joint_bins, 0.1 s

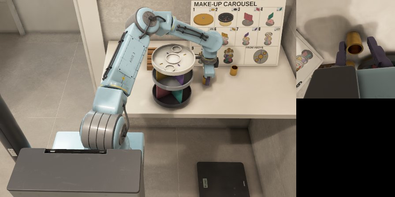R joints 11 71 -52 80 41 69 -4, 542 -375 32, -1 -1 -100, -100 0 1, 44. Torso joints 533. Camera -460 -169 996, 66 4 -75, 3 -100 -3

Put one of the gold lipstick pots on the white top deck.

128 128 128 128 128 128 128 14 128
